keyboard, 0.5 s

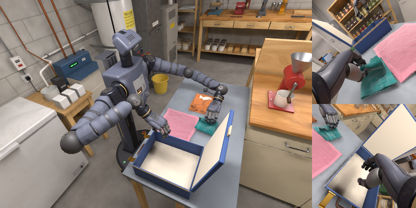R -32 651 550, 0 100 0, 94 0 -33, 35, tips 15 22 124, 21 72 125, 4 73 125, -13 73 122, -28 75 110. L 276 791 744, -22 92 -32, 52 39 76, 7, tips 16 -39 122, 21 -61 125, 4 -61 124, -13 -58 122, -28 -59 109. Base. Camera 854, -6 64 77, 100 9 0

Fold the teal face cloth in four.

L> d8 f23 w12 k2 j1 x7
